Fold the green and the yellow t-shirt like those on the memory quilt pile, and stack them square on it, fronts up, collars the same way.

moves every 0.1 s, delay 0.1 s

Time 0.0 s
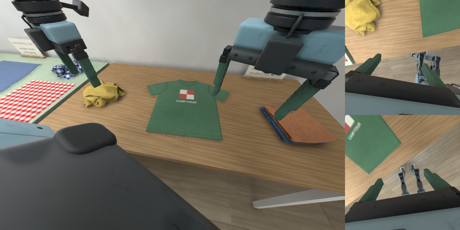C548 R535542295500600500582500442110e587501239 L436545327499600501582501442110e374498282 E535548

hold
B503500505
B511500516
B521501532
B531502547
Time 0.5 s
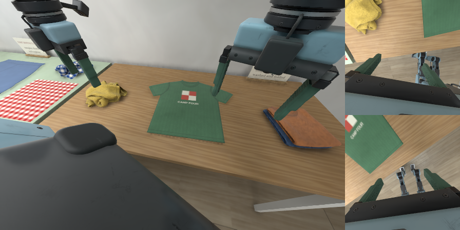C548 R535541295500600500582500443110e588501237 L436545327500600501582501442110e374498283 E535548

B539502558
B543503565
B545504569
B544503568
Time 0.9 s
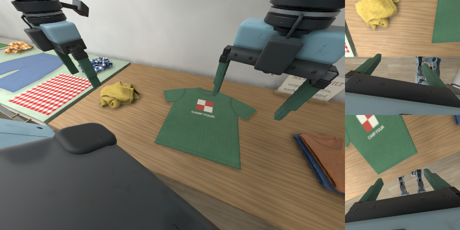C548 R535542295500600500582500442110e587501239 L436545327500600501582501442110e373498282 E535548

B541503563
B535502554
B527502541
B517501527
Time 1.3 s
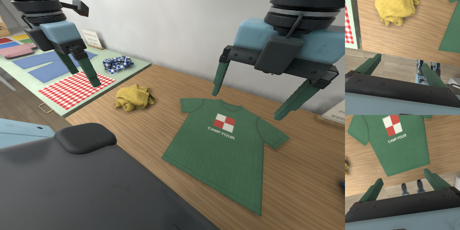C548 R535542295500600500582500442110e587501238 L436545327500600500582501442110e373498281 E535548

B507500511
hold
hold
hold
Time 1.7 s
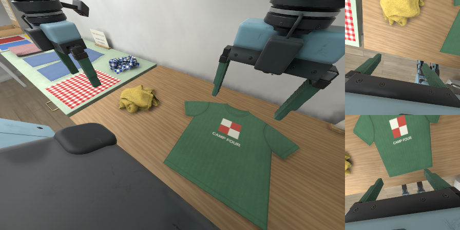C548 R535542295500600500582500442110e587501239 L436545327500600501582501442110e373498282 E535548

hold
hold
hold
hold
E492501
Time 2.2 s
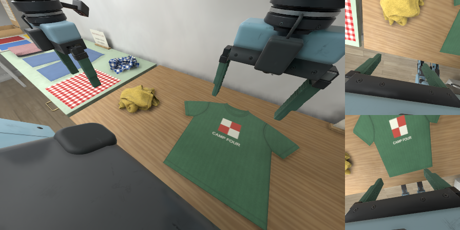C548 R535542295500600500582500442110e587501239 L436545327499600501582501442110e374498282 E535548

E468504
E435507
E406510
E392511
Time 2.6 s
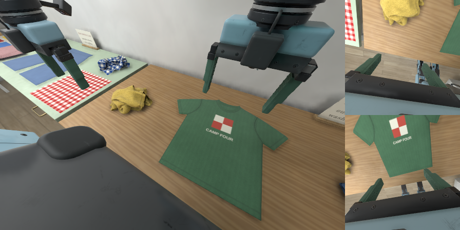C549 R525541300500600500590500457110e585500253 L421545315499600501590501456110e367497261 E526549

E398511
E423508
hold
hold
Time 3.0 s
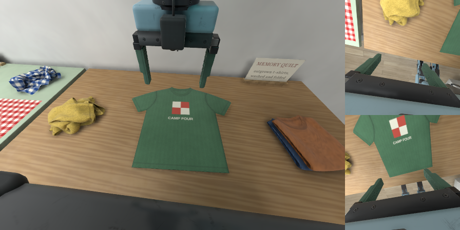C551 R495540305500600500600500496110e569500286 L394544278499600500600501496110e366496206 E502552

hold
hold
hold
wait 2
R502503499500498500500
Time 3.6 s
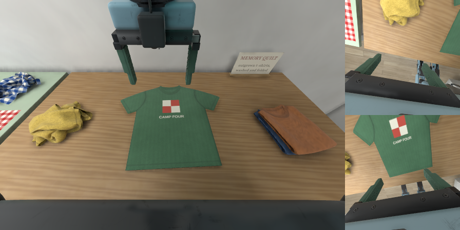C551 R492540305500600500600500500110e567500289 L392544274499600500600501500110e367496201 E500552

R505506498500495500493
R509511496500491500500
R512514494500487500493
R514517493500485500500
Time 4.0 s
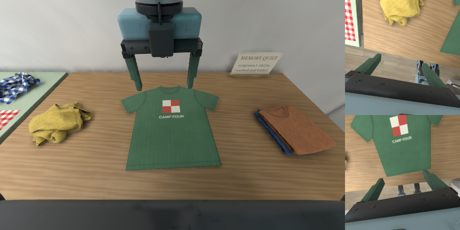C551 R496545303500600500599500513098e571503290 L392544274499600500600501500110e367496201 E500552

R515518493500484500495
R515518493500484500500
R515518493500485500494
R515519493500485500500
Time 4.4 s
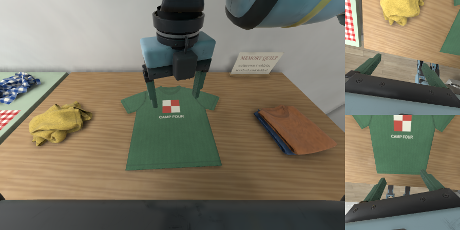C551 R502552300500600500594500533087e577507291 L392544274499600500600501500110e367496201 E500552

R515518493500484500495e516510500
R515518492500484499500
R515518492500485499494
R515518493499485500500
